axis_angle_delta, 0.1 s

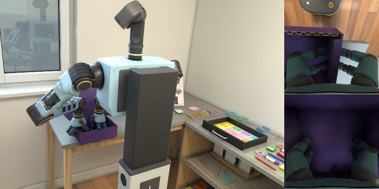R 406 11 795, 0 0 -100, -100 -6 0, 101, tips 19 -60 131, 19 58 131, -19 58 131, -19 -59 131. L 387 145 797, -3 0 -100, -6 100 0, 9, tips 19 14 106, 19 -11 107, -19 -13 107, -19 13 105. Base. Camera -884 558 1542, 79 -52 -32, -52 -85 9

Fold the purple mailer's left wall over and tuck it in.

right position: -0.2 0.1 -0.9; rotation: 0.25 0.16 0.95 0.1; gripper: 8.6; thumb: -0.1 0.1 0.1; index: 0.0 -0.2 0.2; middle: 0.0 0.0 0.0; ring: 0.0 0.4 0.1
left position: 0.7 -0.1 -0.3; rotation: 0.09 1.00 0.00 1.2; gripper: 0.0; thumb: 0.0 -1.0 -0.7; index: 0.0 0.6 -0.6; middle: 0.0 0.9 -0.8; ring: 0.0 -1.4 -0.9
base: 0.0 0.0 0.0
